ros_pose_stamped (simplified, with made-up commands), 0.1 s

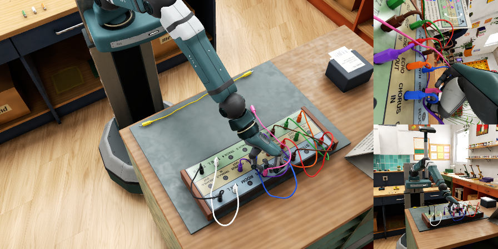R 784 228 85, 44 -26 -86, 65 75 10, 7, tips 17 31 107, 18 63 108, 7 43 73. Base. Camera 1245 -136 1147, -56 16 -81, 38 92 -7
pose: {position: {x: 0.7842, y: 0.2279, z: 0.0851}, orientation: {x: 0.349, y: 0.899, z: -0.045, w: 0.260}}
gripper: {position: 0.0070}
thumb: {thumb_x: 0.0172, thumb_y: 0.0311, thumb_z: 0.1073}
index: {index_x: 0.0177, index_y: 0.0630, index_z: 0.1080}
middle: {middle_x: 0.0066, middle_y: 0.0432, middle_z: 0.0732}
base: {forward: 0.0000, left: 0.0000, turn_left: 0.000}

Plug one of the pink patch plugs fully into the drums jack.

pose: {position: {x: 0.7866, y: 0.2267, z: 0.0898}, orientation: {x: 0.298, y: 0.903, z: -0.066, w: 0.304}}
gripper: {position: 0.0090}
thumb: {thumb_x: 0.0178, thumb_y: 0.0295, thumb_z: 0.1070}
index: {index_x: 0.0173, index_y: 0.0627, index_z: 0.1079}
middle: {middle_x: 0.0056, middle_y: 0.0442, middle_z: 0.0772}
base: {forward: 0.0001, left: 0.0000, turn_left: -0.001}
